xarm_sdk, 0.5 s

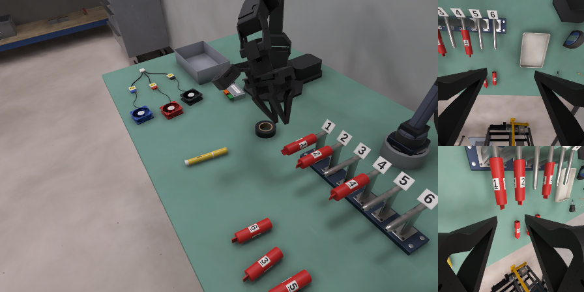R 303 -125 176, 0 51 -86, 2 86 51, 38. L 278 205 303, 1 2 -100, 2 100 2, 66. Camera 620 271 566, -29 -68 -68, -88 47 -9
right.set_servo_cartesian([303.1, -124.8, 175.7, 149.5, -0.5, 178.9])
right.set_gripper_position(495)
left.set_servo_cartesian([278.4, 204.9, 302.6, 179.0, 0.5, 178.8])
left.set_gripper_position(850)

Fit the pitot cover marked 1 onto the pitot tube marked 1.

right.set_servo_cartesian([307.2, -125.8, 185.3, 149.6, -0.4, 179.0])
